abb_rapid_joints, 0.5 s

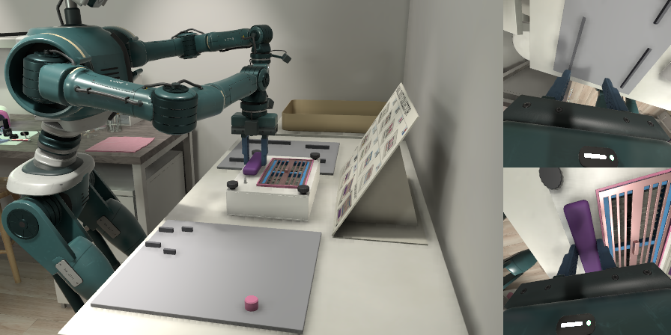R joints 79 22 -81 88 -100 94 -15, 484 -60 88, 0 1 -100, 98 -17 0, 35. L joints 93 58 -85 91 -88 98 -150, 490 338 172, 0 0 -100, -5 -100 0, 60. Torso joints 354. Base. Camera 534 -1227 462, -5 95 -32, 100 5 -2
T_ROB_R: MoveAbsJ [79.3,21.8,-81.3,88.2,-100.0,93.9,-14.7], vmax, fine, tool0;
T_ROB_R: g_MoveTo 34.9;
T_ROB_L: MoveAbsJ [93.0,58.1,-85.0,90.9,-88.4,97.8,-150.0], vmax, fine, tool0;
T_ROB_L: g_MoveTo 59.7;
Set_torso [353.9];
Set_base [0.0,0.0,0.0];

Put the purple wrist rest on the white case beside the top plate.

T_ROB_R: MoveAbsJ [79.1,21.8,-81.5,88.2,-100.2,93.6,-14.7], vmax, fine, tool0;
T_ROB_R: g_MoveTo 49.9;
